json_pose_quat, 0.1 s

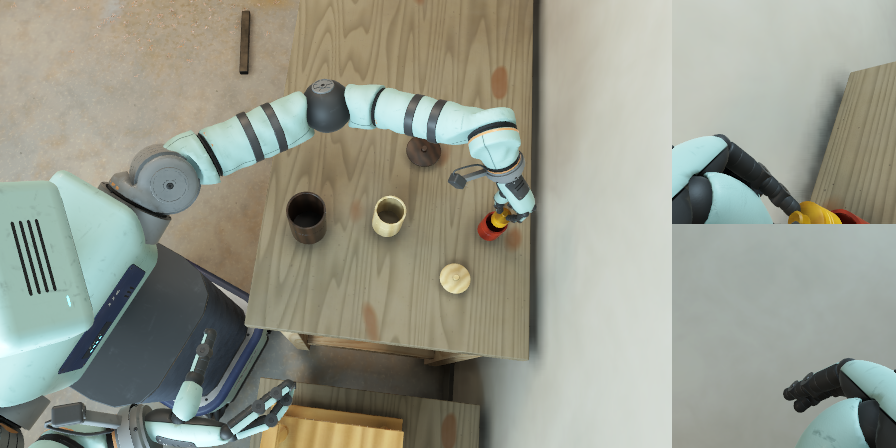R 409 62 1323, 6 100 -8, 100 -6 4, 81, tips 13 -10 103, 18 89 104, 3 90 105. L 629 505 970, 1 0 -100, -98 19 0, 1, tips 13 -30 105, 14 -50 105, 5 -37 55. Camera 503 84 1893, -14 26 -95, 88 48 0
{"right": {"position": [0.409, 0.062, 1.323], "rotation": [0.455, -0.525, -0.514, -0.504], "gripper": 0.081, "thumb": [0.013, -0.010, 0.103], "index": [0.018, 0.089, 0.104], "middle": [0.003, 0.090, 0.105]}, "left": {"position": [0.629, 0.505, 0.970], "rotation": [0.003, -0.635, 0.773, -0.001], "gripper": 0.001, "thumb": [0.013, -0.030, 0.105], "index": [0.014, -0.050, 0.105], "middle": [0.005, -0.037, 0.055]}}

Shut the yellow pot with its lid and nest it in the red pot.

{"left": {"position": [0.628, 0.505, 0.964], "gripper": 0.000, "thumb": [0.013, -0.036, 0.103], "index": [0.014, -0.044, 0.103], "middle": [0.005, -0.037, 0.056]}}
